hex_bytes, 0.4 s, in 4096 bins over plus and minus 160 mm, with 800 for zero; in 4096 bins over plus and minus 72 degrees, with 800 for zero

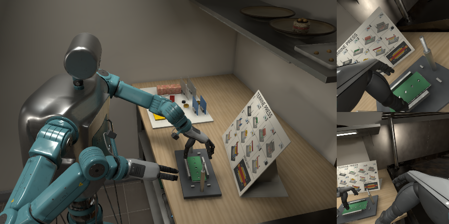R -38 623 735, 29 65 71, 93 0 -37, 96, tips 15 -12 123, 24 105 124, 6 106 125. L 118 793 1025, -2 100 -2, -100 -2 -9, 88, tips 15 3 124, 24 -99 127, 6 -101 125. Base. Camera 893, 0 50 87, 100 0 0

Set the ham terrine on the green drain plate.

8008008008008008000008008008008008008008008008005C171247882484B88E3E68037EA8067FD8187FE7FF825800800800800
